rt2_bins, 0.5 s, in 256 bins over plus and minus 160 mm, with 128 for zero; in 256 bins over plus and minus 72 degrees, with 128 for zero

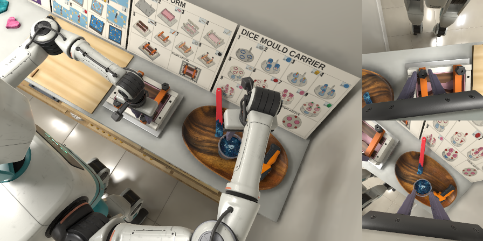R 515 -363 212, 0 0 -100, 63 -78 0, 45. L 396 -49 82, 0 0 -100, -22 98 0, 38. Base. Camera 238 -361 962, 25 21 -94, 64 -77 0

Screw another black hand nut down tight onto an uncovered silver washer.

0 128 128 128 128 128 128 166 128 128 128 128 128 228 179 128 128 128
